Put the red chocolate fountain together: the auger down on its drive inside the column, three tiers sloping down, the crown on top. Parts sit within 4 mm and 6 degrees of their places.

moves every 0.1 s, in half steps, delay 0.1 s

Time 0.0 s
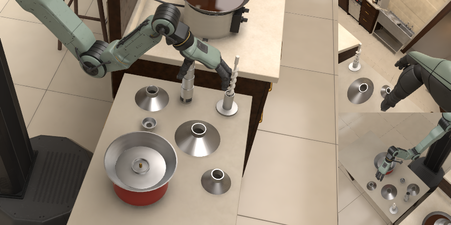C549 R538767516500600500600500492115t519487648i527625649m505626650r484626645e453772537

hold
Rm500498500
Ri497500500m500477498r500488501
Ri495500500m501448482r500451492
Ri493500499m502437455r502430465
Rm502455450r503442438
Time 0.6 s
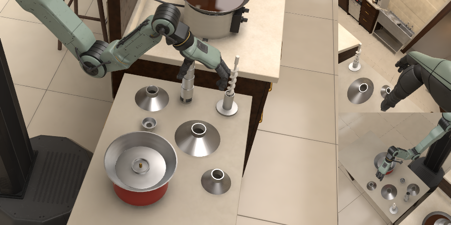C549 R538767516500600500600500492098t519487648i523624649m506584639r483590642e453772537

Rm502481466r503474446
Rm501496487
Rm500499493r500500492
Ri500501500m500500494
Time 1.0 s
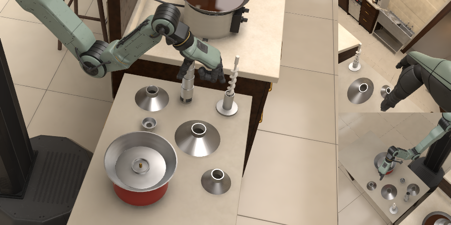C549 R538767516500600500600500492081t520487647i520621650m508553595r486548581e453772537

R497510508504504499500t500503501i500497500
R492526519510510499500t500507501i500493500
R486542532516516498500t500510501i500491500
R481554541522522497500t500511500i500491500
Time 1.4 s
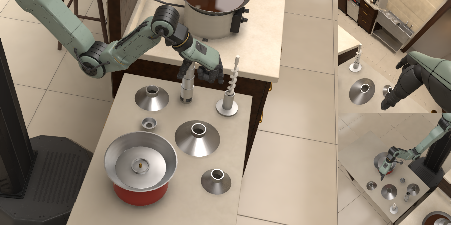C549 R537771519501600505599500487072t520492649i520615650m508553590r486548580e449777539

R480562547524524495500t500510500i500490500
R478564549523526493500t500510500i500495500
R476566550525526493500t500505500i500496500
R476566548525526491500t500504500
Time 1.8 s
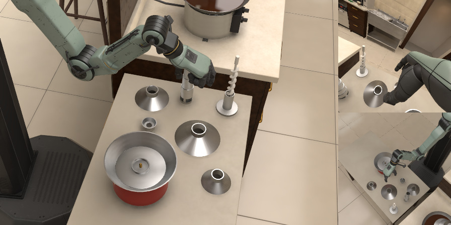C549 R533783528506598520596500471056t520504649i520605650m508553590r486548580e440785545

R476566548523526491500i500496500r500500499
R476566550523524489500t500510500i500489500m500500497r500501497
R479566551522524487500t500502500i499500500m500499500r500501500
R477566552520526487500m500500501r500500501
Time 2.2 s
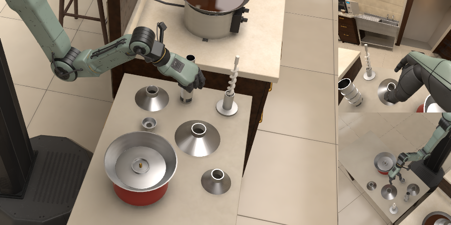C549 R528797540519592535588500453047t520510649i520599650m508553589r486548579e422795554

R477566552520526485500i500506500
R477568552520526483500
R477568552520526483500
R477568554520526483500
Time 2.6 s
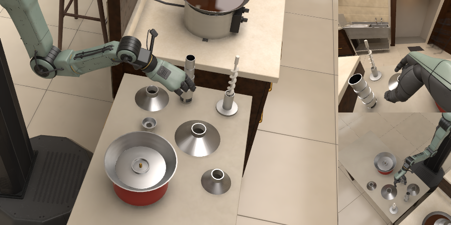C549 R524811552536583543577500436049t520510649i519603650m508553590r486548580e401802563

R479568553518524481500
R481566551516524482500
R488558546512522484500
R497546539508516487500
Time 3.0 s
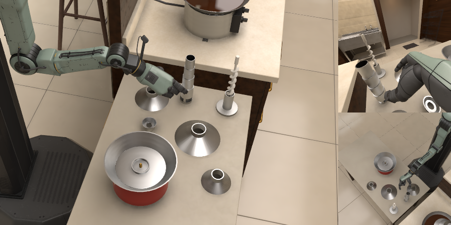C549 R520827565557569545562500421049t520509649i520603650m508553590r486548580e380802567

R504530528507508491500
R504514514
R503504504502502500500
R500500502
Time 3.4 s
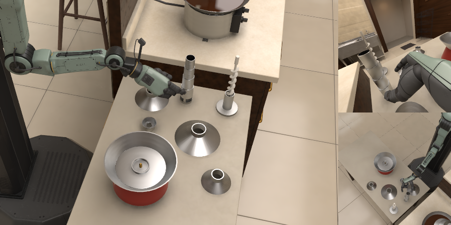C549 R520833569563564544557500418049t520509649i520603650m508553590r486548580e379802566

hold
hold
hold
R511506507t500504500i500497500
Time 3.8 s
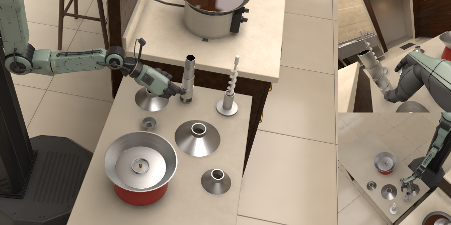C549 R520833570563564544557500418049t520509649i520603650m508553590r486548580e379802566

R522510513t500506500i500496500
R528512516i500496500
R529514518t500505500i500495500
R529514520t500504500i500495500
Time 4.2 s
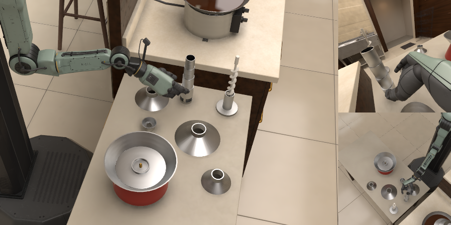C549 R525835573563564544557500418042t520515649i520599650m508553590r486548580e383803566

R527514519t500504500i500495500
R524510517t500504500i500495500
R520510513t500504500i500495500
R511504509t500504500i500495500
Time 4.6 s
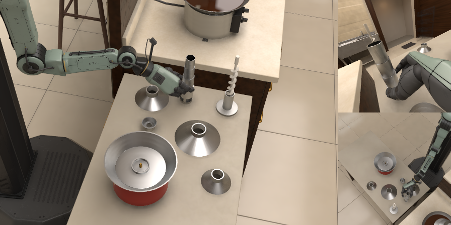C549 R531838577563564544557500418034t520520649i520593650m508553590r486548580e389803567

Rt500504500i500494500
Rt500504500i500495500
Rt500504500i500494500
Rt500504500i500499500
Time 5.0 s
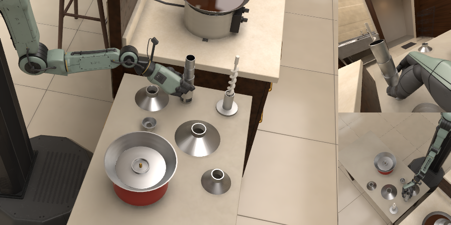C549 R532838577563564544557500418025t520525649i520587651m508553590r486548580e391803567

R500502500t500501500i500497500
Rt500508498i501490498m500500498r500500498
Rt501515497i502482496m500499496r500500496
Rt501520495i503478494
Rm500500496r500500496
Rt501521496i503479495m500500496r500500497
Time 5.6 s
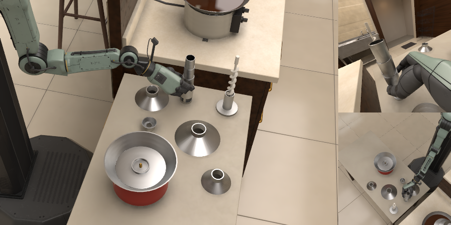C549 R532838577563564544557500418023t520526648i520585650m508552586r487548576e391803567

Rm500500496r500500497
R500496500t501521495m500500496r500501497
R500480500
R500460498m500500496r500501497
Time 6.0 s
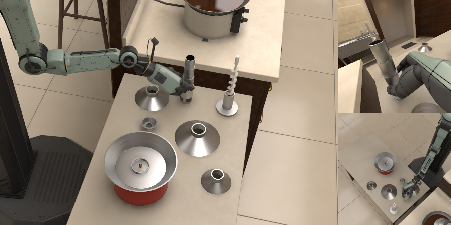C549 R532838577563564544557500418023t519527649i520585650m508552581r487549572e391803567

R494438487500502498500
R486426468500508500500t504520495m500501497r500501497
R475428447500512500500
R468438430500516500500
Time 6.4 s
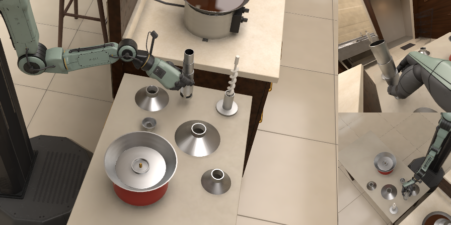C549 R530825572564564541553500415023t519527648i520585650m508553577r486550569e388803567

R465446422500518498500m500501499r500501499
R465450420500520498500
R463452420500520500500
R465450420500520500500
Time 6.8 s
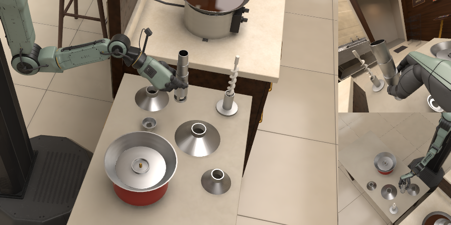C549 R523815557569564533543500410023t519527648i520585650m508554576r486551567e385803566

R465452420500520500500
R465454418498520500500
R465454418498520500500
R463456418500520500500
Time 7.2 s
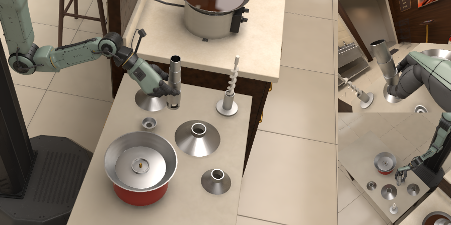C549 R516805539573565523530500405023t519527648i520585650m508554576r486551567e383803567

R462458416500522498500
R462462414498522498500
R462470412498522500500
R462478410500522500500
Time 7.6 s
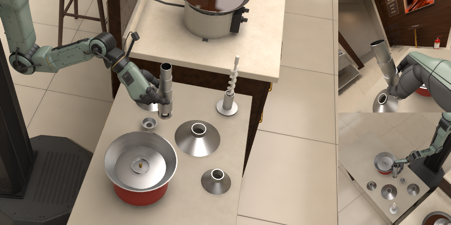C549 R508796520576564512515500401023t519527648i520585650m508554576r486551567e384803567

R462488410500522500500
R462496410498522500500
R462508410498522500500
R462518412498522500500
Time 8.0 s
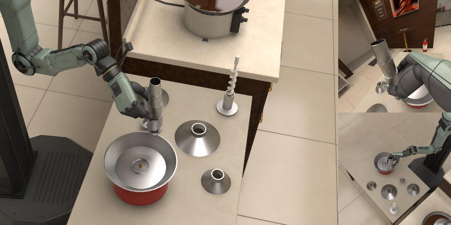C549 R499793500577564500499500400023t519527648i520585650m508554576r486551567e387803566

R464528416500520500500
R468534426500518500500
R477536449498512500500
R486532470498508500500
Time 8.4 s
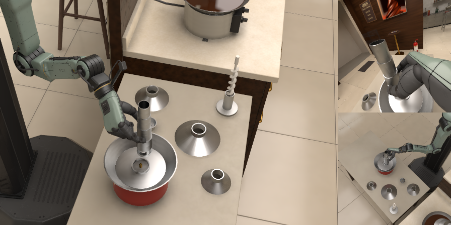C549 R492799481576564489485501401023t519527648i520585650m508554576r486551567e388803565

R494520485
R497506494
hold
R498498500500502500500
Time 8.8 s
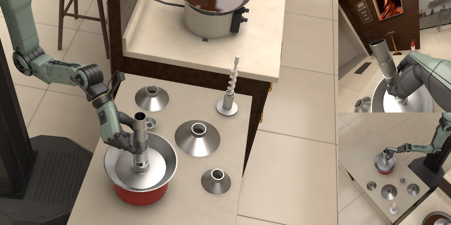C549 R490804477575564486482500402023t519527648i520585650m508554576r486551567e388803566

hold
hold
R500508502500500502500
R500518502501500504500
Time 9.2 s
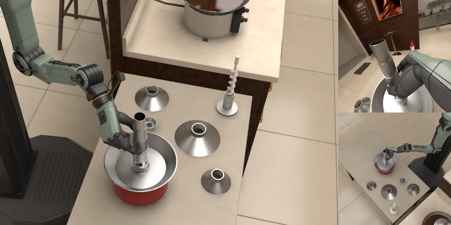C549 R490805477575564486481500402023t519527648i520585650m508554576r486551567e387803566

R500522500
R500520500502500502500
R498518500
R498512500
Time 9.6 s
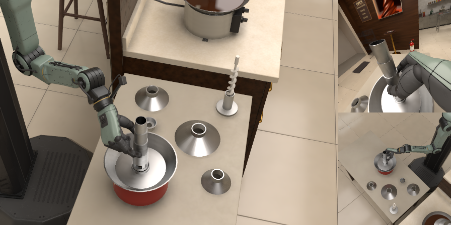C549 R490809477574566486481501402023t519527648i520585650m508554576r486551567e387803566

R498508502
R498504502
hold
hold
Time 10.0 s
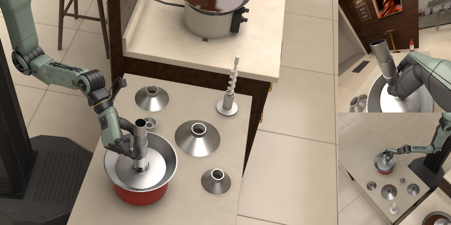C549 R490812477574566486481501402023t519527648i520585650m508554576r486551567e386803567

R500502500t502510498i501489498
Rt499500500i500499500
R500502500t499500500i500501500
R498502500t499500500
R486496502t500500499i500501500
R471488506t500499500i500501500
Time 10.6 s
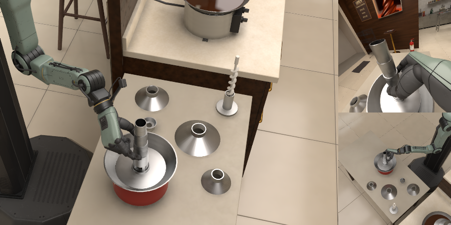C549 R490812477574566486481501402026t519525649i520587650m508554576r486551567e386803567

R461482507t500496500i500505500m500500501r500500501
R461480507t500493500i500508500m500499506r500498506
R476488505t500491500i500509500m500498509r500499506
Rm500498509r500499506
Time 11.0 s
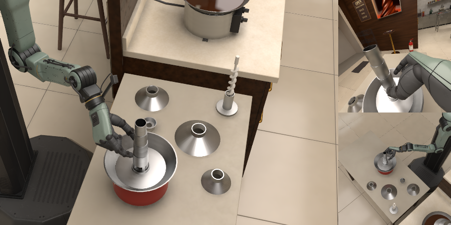C549 R481808478574566486481501402035t519519648i520593650m508553579r486550571e382802571

Rm500500507r500499506
Rm500501505r500499505
R499498504t501504500i500498500r500499504
R489488520t500506500i500495500
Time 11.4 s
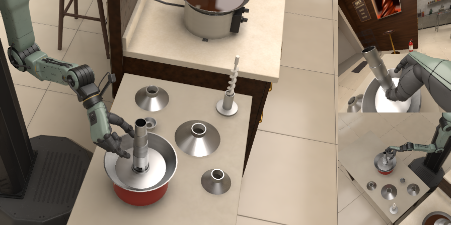C549 R481808478574566486481501402041t519514649i520597650m508552588r487549578e382802571

R481476539500498502500
R494466563498494502500t500504500i500495500
R517464582500492500500t500504500i500494500
R538466588500492498500
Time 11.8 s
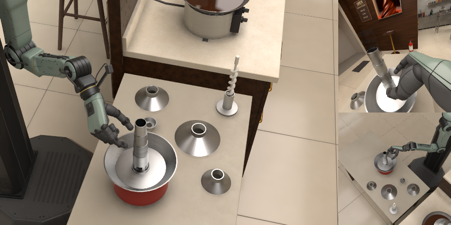C549 R479803487573567487483500401033t519520649i520592650m508553589r487548580e377802574

R554470584500490498500t500503500
R565474578499486496500i500496499
R572478573501486494500t501508499i501491498m500500497r500500497
R576480570501486494500t501501500i499500500m500500501r500500501
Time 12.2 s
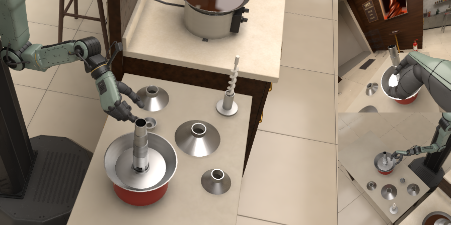C549 R490797505575565492490500401027t519524649i520587650m508553589r487548580e377802571

R580482568501484494500m500500501r500500501
R582486566501484492500i499504501
R582486566501486490500t500499500i500501500
R582488566501486492500
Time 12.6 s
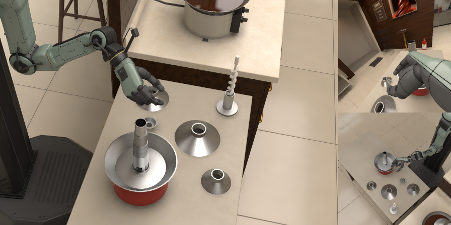C549 R507793521579562500500500400025t520525648i519587650m508553589r487548580e385803567

R580488566501486492500
R580488566501486492500
R578488568501486492500
R576488568501486492500
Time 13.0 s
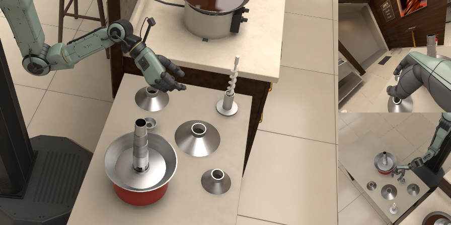C549 R527789538582556509511500401025t520525648i520587650m508553589r487548580e400802566

R578488568501486492500
R580488566503488492500
R579490564503488492500
R581496560501488494500
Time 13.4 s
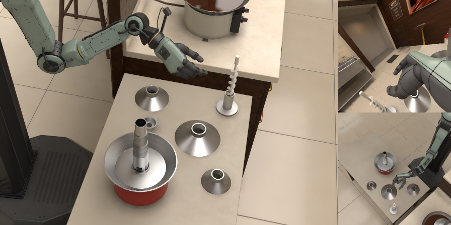C549 R542787552584551516519500402025t520525648i520587650m508553589r487548580e409800568

R580502552501488494500
R565508536501492496500
R547512522502496498500
R528510510500498498500
